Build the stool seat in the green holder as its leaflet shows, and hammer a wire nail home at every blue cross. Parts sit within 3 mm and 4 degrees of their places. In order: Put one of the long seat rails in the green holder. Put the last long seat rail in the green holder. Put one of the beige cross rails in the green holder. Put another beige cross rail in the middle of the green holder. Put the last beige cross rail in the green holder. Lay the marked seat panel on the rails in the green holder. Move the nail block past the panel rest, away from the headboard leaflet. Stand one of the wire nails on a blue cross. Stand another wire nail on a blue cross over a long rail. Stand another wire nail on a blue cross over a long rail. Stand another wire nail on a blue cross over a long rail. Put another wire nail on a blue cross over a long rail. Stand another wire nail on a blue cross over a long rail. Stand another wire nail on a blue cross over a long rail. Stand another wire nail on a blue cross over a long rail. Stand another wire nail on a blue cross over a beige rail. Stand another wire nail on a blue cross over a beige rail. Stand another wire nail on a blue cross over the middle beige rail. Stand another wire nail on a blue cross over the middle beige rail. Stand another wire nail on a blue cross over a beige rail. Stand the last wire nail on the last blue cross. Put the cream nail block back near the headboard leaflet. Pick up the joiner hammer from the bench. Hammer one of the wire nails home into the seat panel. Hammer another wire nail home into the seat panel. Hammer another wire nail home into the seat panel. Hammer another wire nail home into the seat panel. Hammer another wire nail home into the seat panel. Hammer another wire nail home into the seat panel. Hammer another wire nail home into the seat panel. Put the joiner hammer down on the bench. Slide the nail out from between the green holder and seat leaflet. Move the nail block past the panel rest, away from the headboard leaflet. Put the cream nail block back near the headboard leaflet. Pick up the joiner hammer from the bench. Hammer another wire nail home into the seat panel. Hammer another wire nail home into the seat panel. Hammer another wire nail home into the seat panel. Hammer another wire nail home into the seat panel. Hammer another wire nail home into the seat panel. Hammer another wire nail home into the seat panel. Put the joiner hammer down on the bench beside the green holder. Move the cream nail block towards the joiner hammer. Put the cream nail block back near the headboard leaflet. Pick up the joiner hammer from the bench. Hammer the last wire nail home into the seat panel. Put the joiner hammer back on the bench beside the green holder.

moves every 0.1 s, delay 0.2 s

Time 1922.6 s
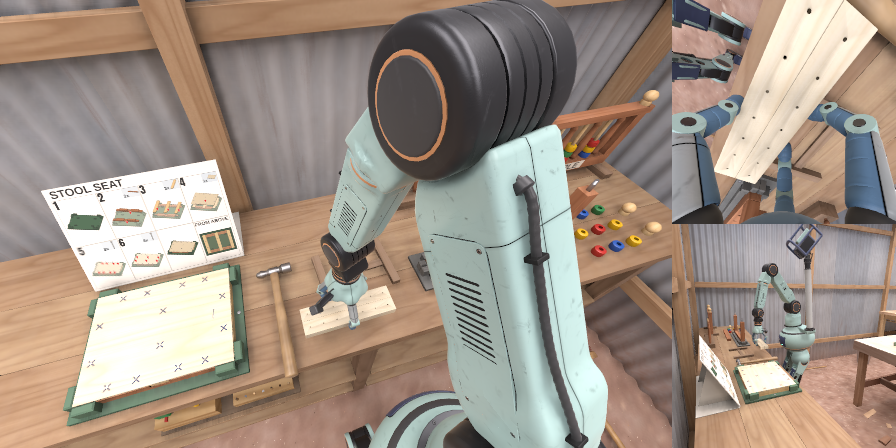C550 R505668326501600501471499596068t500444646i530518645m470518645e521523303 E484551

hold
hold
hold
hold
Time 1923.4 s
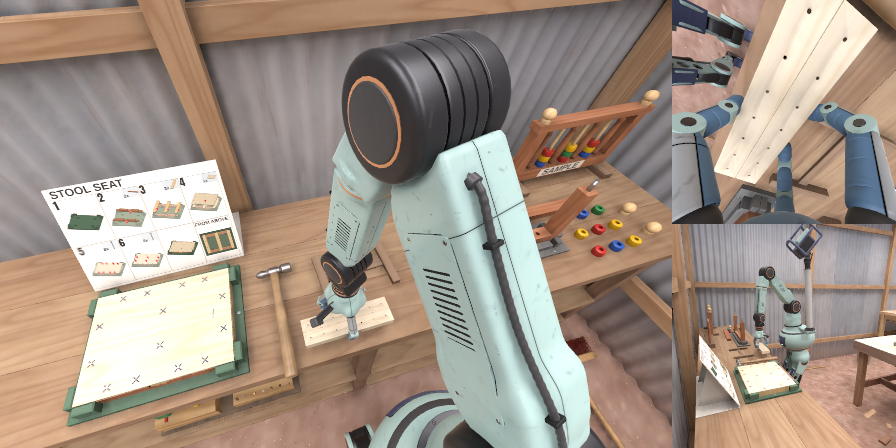C550 R504677324501600500471500596068t500444646i530518645m470518645e517528308 E484551

R500511499
hold
R500499500
hold
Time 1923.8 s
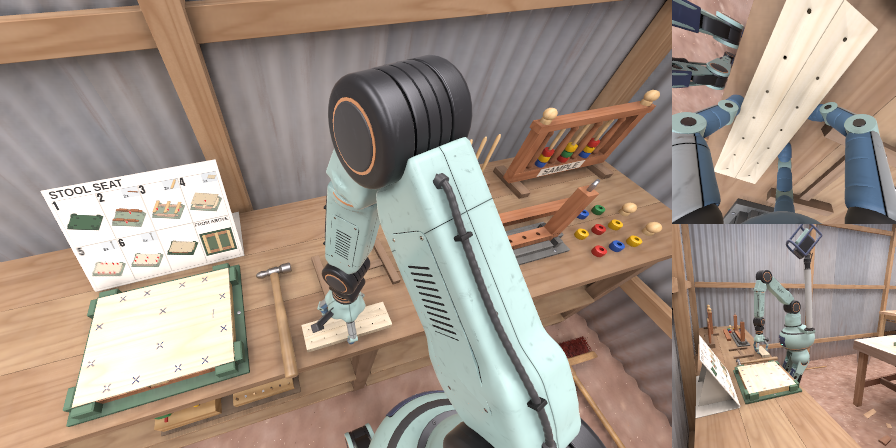C551 R504684324500600500471500596068t500444646i530518645m470518645e514535313 E484551

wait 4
R501500500
hold
hold
R500500499
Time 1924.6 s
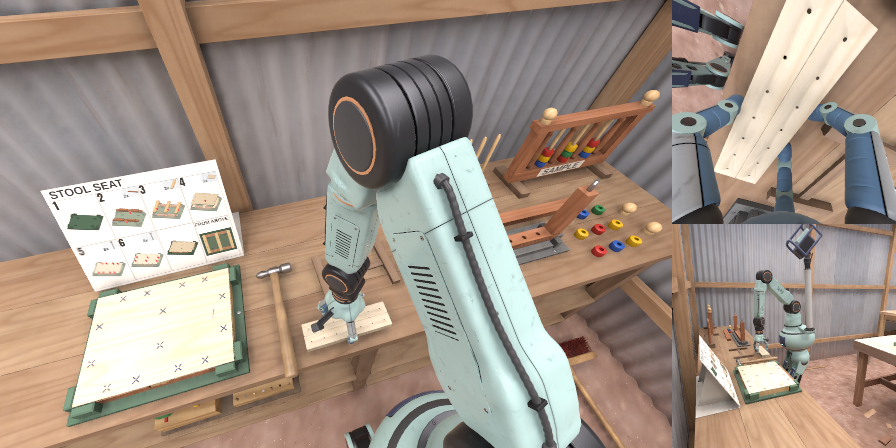C551 R505683325500600500471500596068t500444646i530518645m470518645e514535313 E484551

hold
R500501500
R500503500
R500505499
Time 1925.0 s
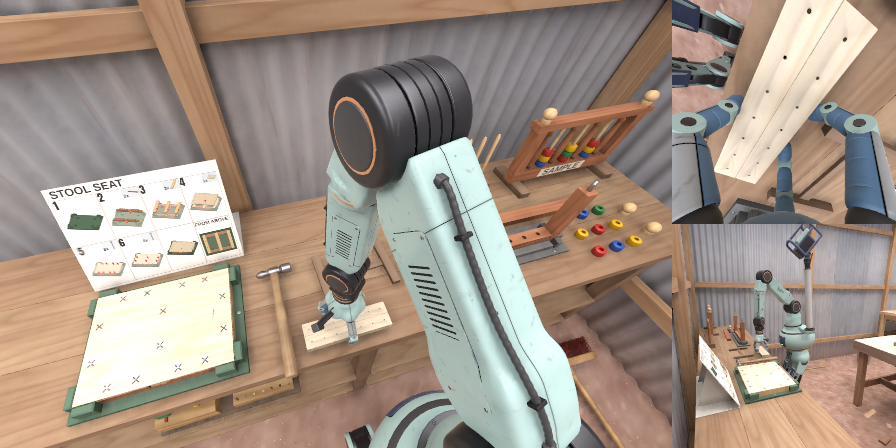C551 R505684324500600500471500596068t500444646i530518645m470518645e514535313 E484551

R500506499
R500506500
R500505500
R500505500
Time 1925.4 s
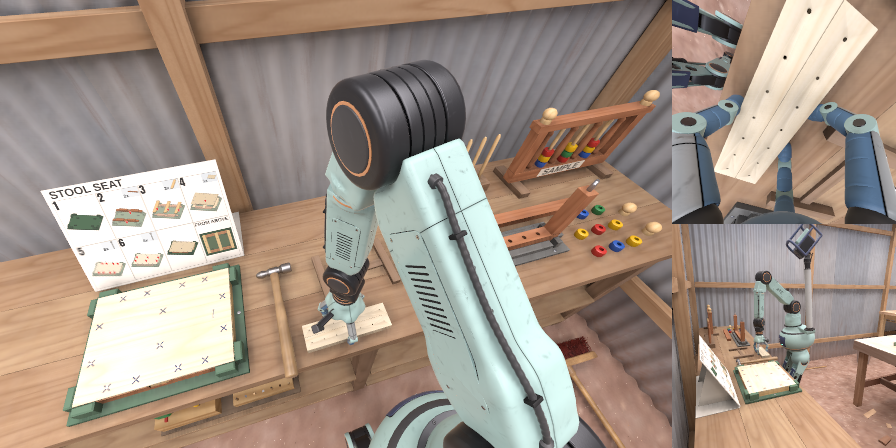C551 R505686324500600500471500596068t500444646i530518645m470518645e513537315 E484551

R500499500500500500500
Ri499485498m501484498
Ri486491495m514491495
hold
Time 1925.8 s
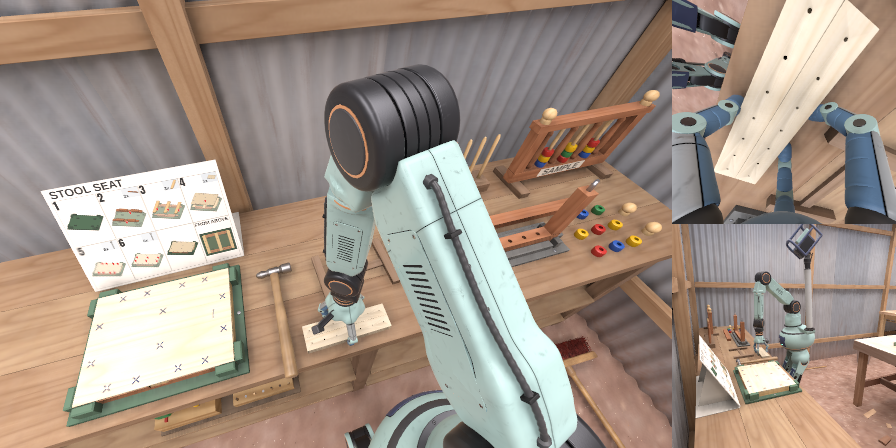C551 R505687324500600500471500596068t500444646i530518645m470518645e513538315 E484551

hold
Ri490488496m510487495
R500500500t500519498i494492497m506492497
Rt500507500i499496500m501496500
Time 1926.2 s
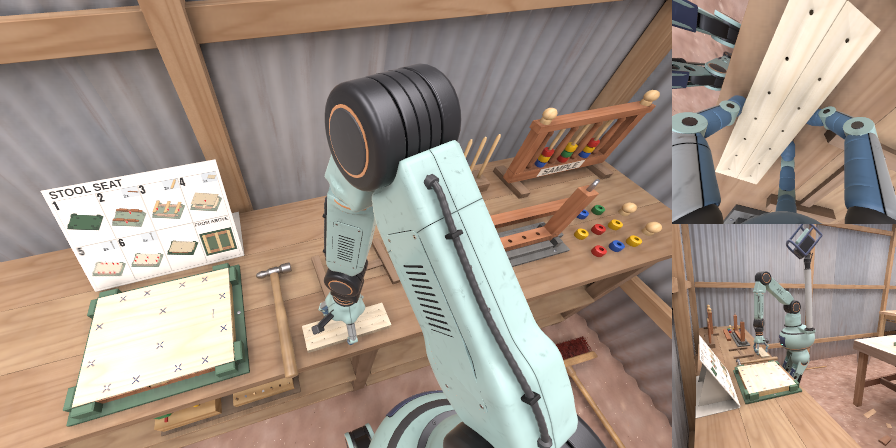C551 R505686324500600500471500596061t500446646i524520644m477521644e513538315 E484551

Rt500499500i502500501m498500501
Rt500497500i504501501m496501501
Rt500495500i506502500m494502500
Rt500490500i522509501m477509501
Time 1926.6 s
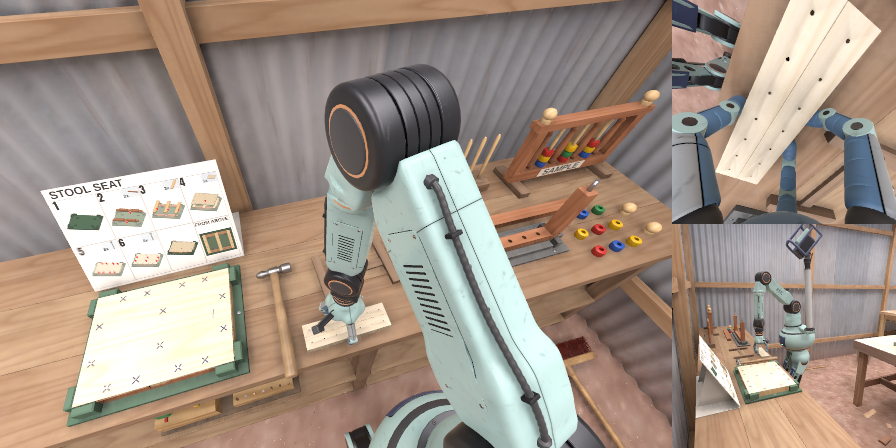C551 R505687324500600500471500596063t500445646i523521644m477522644e513538315 E484551

Rt500492500i525508501m474508501
Rt500499500i518505501m482505501
Rt500506500i507500501m493500501
Rt500508500
